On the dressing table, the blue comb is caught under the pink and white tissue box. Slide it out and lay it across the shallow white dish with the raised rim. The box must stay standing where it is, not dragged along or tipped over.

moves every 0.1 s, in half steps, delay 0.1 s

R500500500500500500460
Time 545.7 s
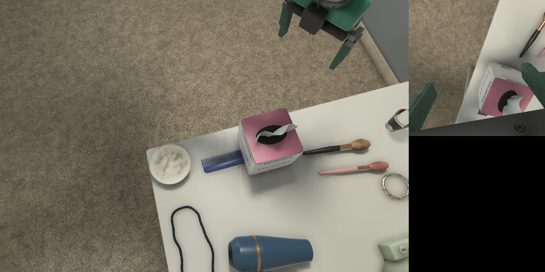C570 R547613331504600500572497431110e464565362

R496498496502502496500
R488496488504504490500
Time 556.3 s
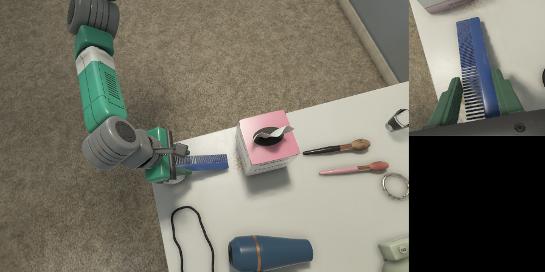C570 R481662286551586504508500400039e428623366

R460496505500530478500
R460496507500530478500
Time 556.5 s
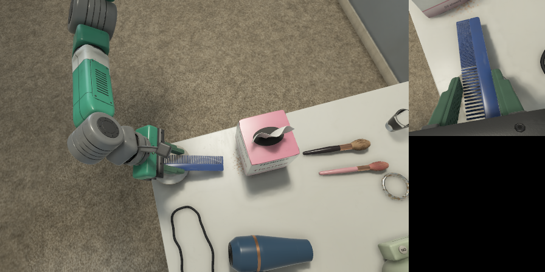C570 R477661286558581499498500400039e425627371

R460496507500528476500
R456498507498528476500
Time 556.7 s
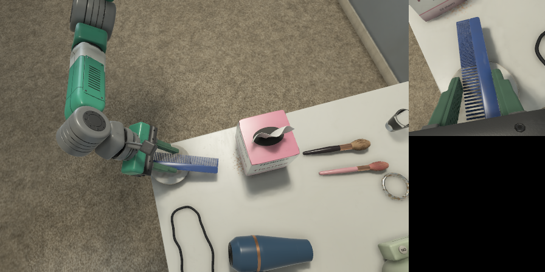C570 R473661287564577493488500401039e423631376

R456500507496528478500
R464504509496522484500
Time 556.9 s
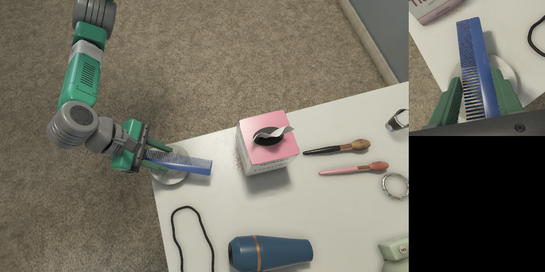C570 R468661288568572485479500402039e422636381

R474506507498514490500
R486504502
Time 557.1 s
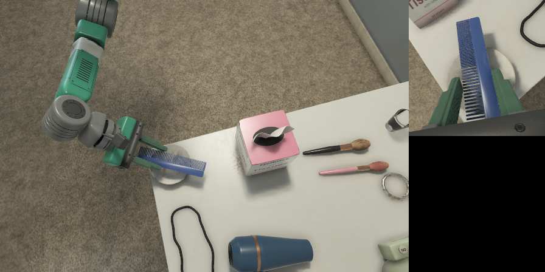C570 R465661289570569480473500404039e422638385

R494502500500502498500
hold
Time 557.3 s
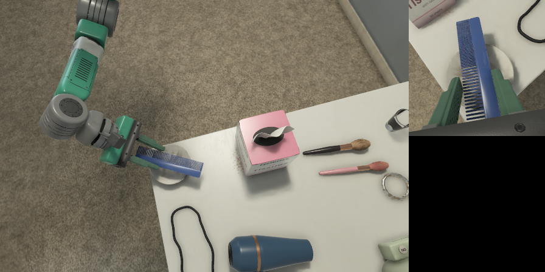C570 R465661288570568480473500404039e422639385

hold
hold
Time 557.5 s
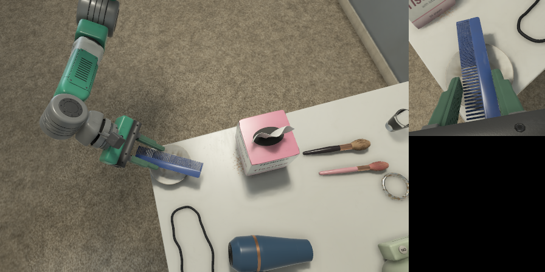C570 R465662289571568480472500404039e422639385

R500510498
R500520500e496498502
